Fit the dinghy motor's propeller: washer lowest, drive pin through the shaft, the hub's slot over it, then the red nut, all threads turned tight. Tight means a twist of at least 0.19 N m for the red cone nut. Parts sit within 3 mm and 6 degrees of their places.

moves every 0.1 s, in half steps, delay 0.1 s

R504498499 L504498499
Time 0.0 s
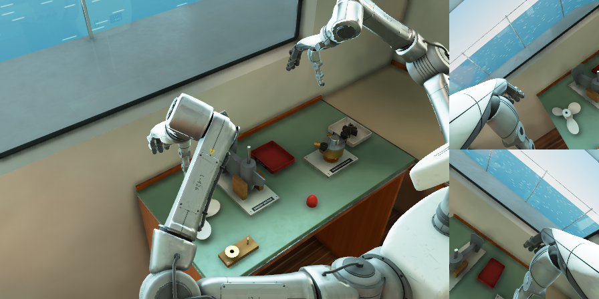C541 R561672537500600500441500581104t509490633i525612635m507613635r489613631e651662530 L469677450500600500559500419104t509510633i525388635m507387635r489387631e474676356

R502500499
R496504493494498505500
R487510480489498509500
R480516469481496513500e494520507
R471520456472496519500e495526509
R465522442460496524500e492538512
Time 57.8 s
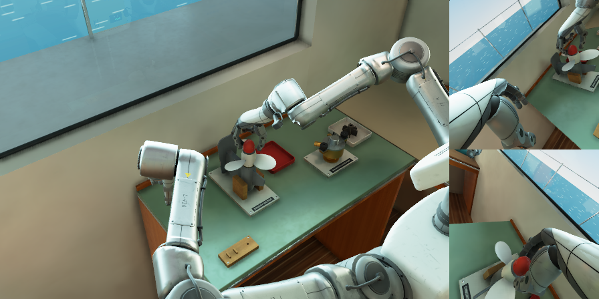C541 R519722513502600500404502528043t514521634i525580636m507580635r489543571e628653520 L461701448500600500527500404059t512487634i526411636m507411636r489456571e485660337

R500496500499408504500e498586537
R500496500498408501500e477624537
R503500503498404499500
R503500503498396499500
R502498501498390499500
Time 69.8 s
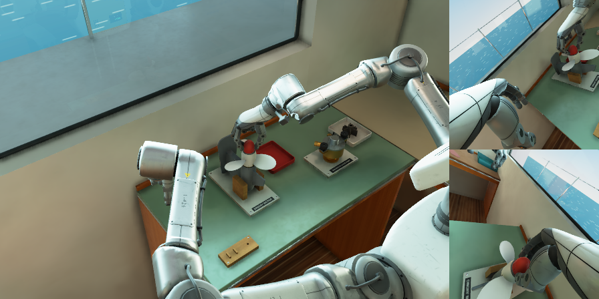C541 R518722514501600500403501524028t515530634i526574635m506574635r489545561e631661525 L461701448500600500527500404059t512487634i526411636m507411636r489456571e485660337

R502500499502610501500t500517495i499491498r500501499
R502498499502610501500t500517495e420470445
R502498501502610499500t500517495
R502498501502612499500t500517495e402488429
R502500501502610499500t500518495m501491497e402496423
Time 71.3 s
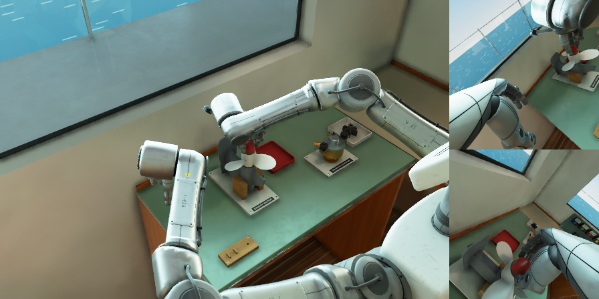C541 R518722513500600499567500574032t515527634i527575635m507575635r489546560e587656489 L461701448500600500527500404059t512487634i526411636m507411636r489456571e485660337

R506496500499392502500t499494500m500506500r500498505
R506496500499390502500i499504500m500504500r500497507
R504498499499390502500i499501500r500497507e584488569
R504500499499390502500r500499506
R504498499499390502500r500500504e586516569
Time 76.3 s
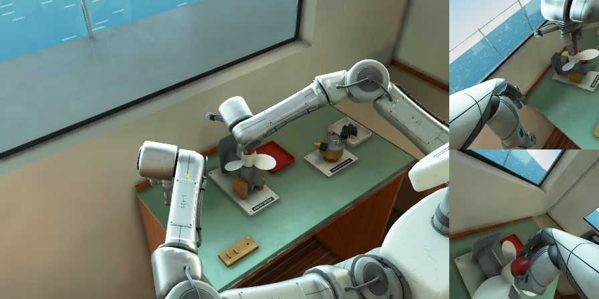C541 R518722514501600500544500590034t514525634i526576635m507576635r489547560e592650490 L461701448500600500527500404059t512487634i526411636m507411636r489456571e485660337

R504498499498390501500i499503500
R504498499498390501500r500499506
R502498499499390502500r500498505
R504498499499390502500r500498504
R504496499498390501500e579532565
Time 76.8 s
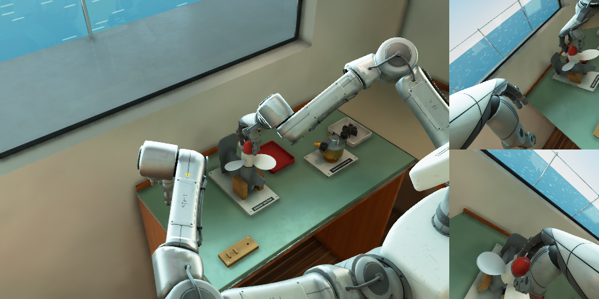C541 R518723513502600500446500584042t514522634i525580635m507580635r489544569e615646509 L461701448500600500527500404059t512487634i526411636m507411636r489456571e485660337

R504496501497392503500r500500501
R502496501497398503500r500500501
R503498503498404501500
R501496502498408501500e512570539
R500496500497406503500e493616546
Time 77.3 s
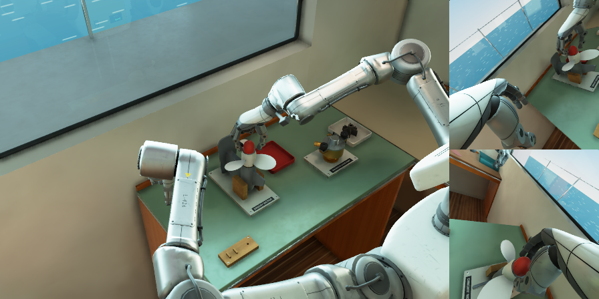C541 R519722513502600501400502505042t514521634i525580635m507580635r489543571e630655522 L461701448500600500527500404059t512487634i526411636m507411636r489456571e485660337

R501498502498404501500e470624533
R503500505498398499500
R502498501498392499500
R503498497498390499500
R503498497498402499500t500502500i500498500m500498500
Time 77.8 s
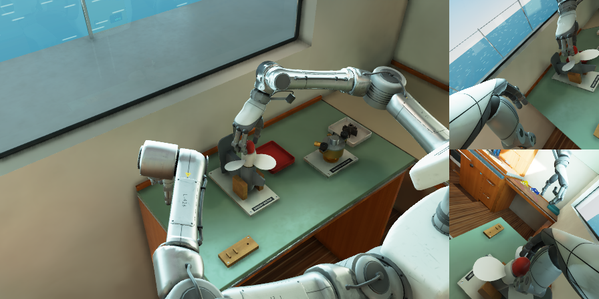C541 R518722514500600502436501423042t514521634i525580635m507580635r489543571e620679527 L461701448500600500527500404059t512487634i526411636m507411636r489456571e485660337

R503500497498432499500t501506500i500494500m500495500e417508449
R505500497498464499500t501509500i500491500m500492500
R506498500499486498500t502510500i500490500m500490500
Rt500502500i500501500m500501500
Rt500509498i499499499m500499499r500500497
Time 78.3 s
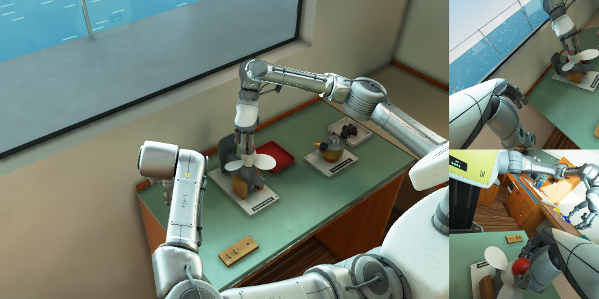C541 R518722514500600500475500403030t515527635i526572636m507573636r489543571e604683518 L461701448500600500527500404059t512487634i526411636m507411636r489456571e485660337

Rt501517495i499495498m500495497
Rt501519494i499492498m500492497r500500497
R505498497500502500500t502522493i499488497m500488496r500500497
R503496497502534501500t502524493i499487497m500487496r500500497
R505496497502574501500t502525492r500500497
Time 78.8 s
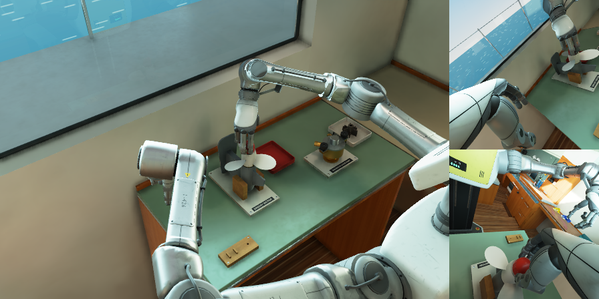C541 R518723514501600500472501404028t515529634i526572635m507573634r489544567e604683518 L461701448500600500527500404059t512487634i526411636m507411636r489456571e485660337

R506498500499594502500t502526492r500501497e595480551
R506498500499600502500t502526492r500501497
R505498497499602502500t502526492r500501497
R505498497499600502500t502525492m499488496r500501497
R505498497499598502500t502525492
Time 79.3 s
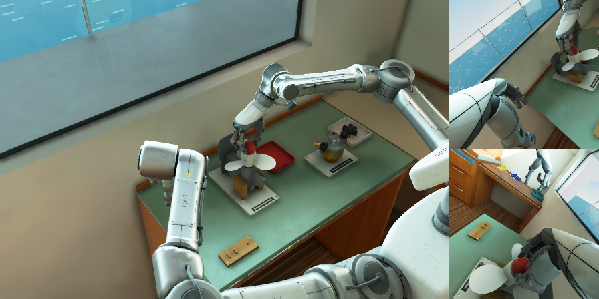C541 R518722514502600500408501461027t515529634i527572635m507573635r489545562e626675528 L461701448500600500527500404059t512487634i526411636m507411636r489456571e485660337

R505498497501596502500t502525492r500501498
R505498497501596502500t502525492r500501499e492446477
R505498497502600501500t502525492
R503498497502602501500t502524492r500501500
R502500499502600501500t502524492i497487496m500487495e435474458
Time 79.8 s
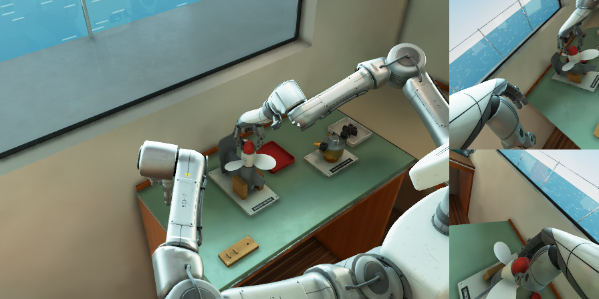C541 R518722514501600499412501548027t515530634i527573635m506573635r489546560e629659524 L461701448500600500527500404059t512487634i526411636m507411636r489456571e485660337

R502498499502600499500t502524492
R502498499501602498500t502524492
R502498499501590498500t502524492e421488443
R504498499502574499500t502524492
R504498499502566499500t502524492
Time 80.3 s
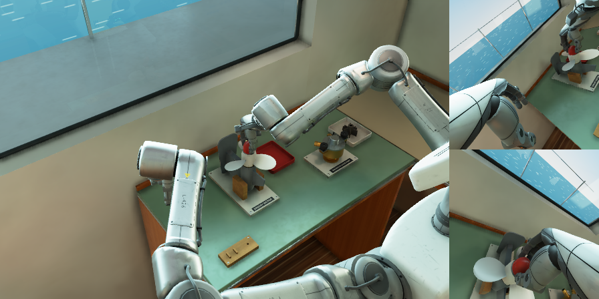C541 R518722513499600499480501598027t515530634i526573635m507573635r489547560e612653512 L461701448500600500527500404059t512487634i526411636m507411636r489456571e485660337

R504498499501566498500t501524492
R504498499501566498500t501524492
R504498499501564498500t501524492e441514453
R504498499501564498500t501524492e442512448
R507498498501564498500t502525492e441504437
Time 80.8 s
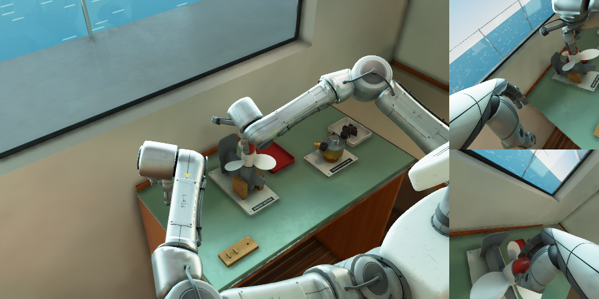C541 R517723514499600499538501593027t515529634i527571635m507574635r489547560e598655501 L460701448500600500527500404059t512487634i526411636m507411636r489456571e485660337

R509498497501552498500t502525492i497490497e452498438
R507496496501536498500t502525492e464504454
R507496498501526498500t502525492
R504498499500524500500t502524492i497488497
R504498499500522500500t502525492
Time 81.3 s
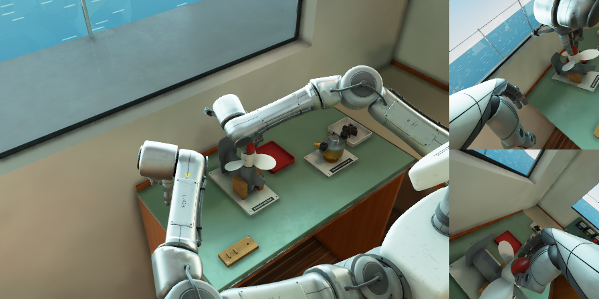C541 R518723514500600500569500573027t515529634i527572635m507573635r489547560e589654490 L461701448500600500527500404059t512487634i526411636m507411636r489456571e485660337

R507498498500522500500t502525492
R507498498500518500500t502525492
Rt502525492m499488496
Rt502525492
Rt502525492
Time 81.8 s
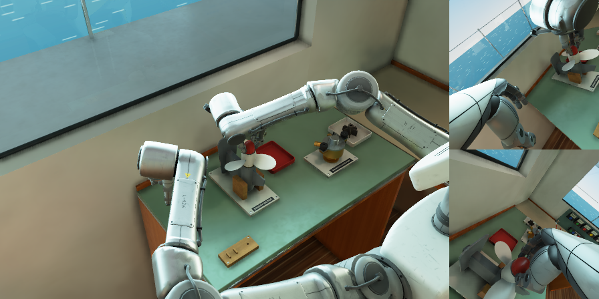C541 R518723513500600500577500564027t515529634i526573635m506572635r489547560e586657488 L461701448500600500527500404059t512487634i526411636m507411636r489456571e485660337

Rt502525492m500489496
Rt502525492
Rt502525492
R502498501t502525492
Rt502525492
Rt502525492
Rt502525492
Rt502525492
Rt501517495i498491497m500493497
Rt500504499i500498499m500498499
Rt500499500i500501500m500501500
hold
Rt500499500i500501500
